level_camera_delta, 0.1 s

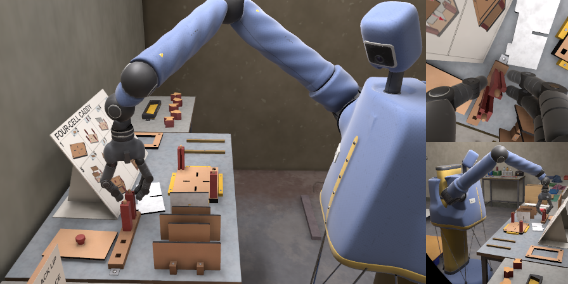R -240 573 877, 0 100 0, 93 0 36, 32, tips 0 -28 177, 15 26 178, -15 27 178. Base. Camera 671, 0 42 91, 100 -1 0

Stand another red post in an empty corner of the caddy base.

R500508499500500500483t500512500i500488500m500488500
